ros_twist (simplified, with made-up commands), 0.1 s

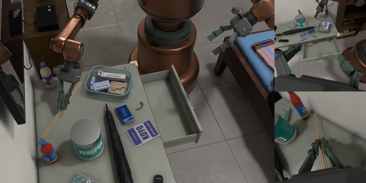R 783 -352 588, 67 -8 -74, -12 -99 0, 12. L 433 258 792, 37 -67 -64, -92 -18 -34, 138. Camera 1429 176 1700, -58 -15 -80, -26 97 0

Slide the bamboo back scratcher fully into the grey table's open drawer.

right_twist: {linear: {x: -0.003, y: -0.004, z: 0.003}, angular: {x: 0.00, y: 0.00, z: 0.00}}
right_gripper: {position: 0.000}
left_twist: {linear: {x: 0.000, y: 0.000, z: 0.000}, angular: {x: 0.00, y: 0.00, z: 0.00}}
left_gripper: {position: 0.138}
